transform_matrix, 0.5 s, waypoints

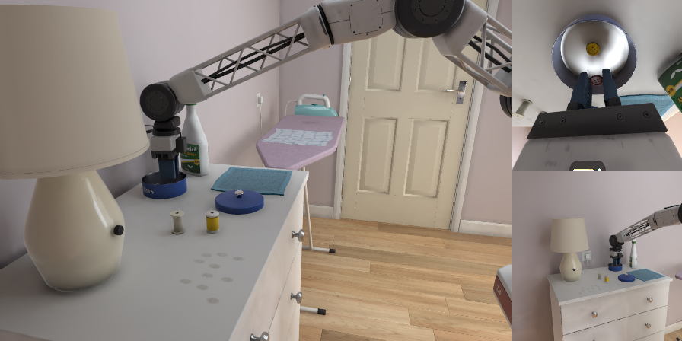R 1064 164 55, 0 0 -100, 17 -98 0, 21. Camera 585 1021 376, 26 -91 -32, -96 -27 -1
matrix: 0.985 0.174 0.000 1.064 0.174 -0.985 0.000 0.164 0.000 0.000 -1.000 0.055; gripper: 0.021

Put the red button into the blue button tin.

matrix: 0.985 0.175 -0.001 1.064 0.175 -0.985 0.000 0.164 -0.001 -0.001 -1.000 0.017; gripper: 0.036
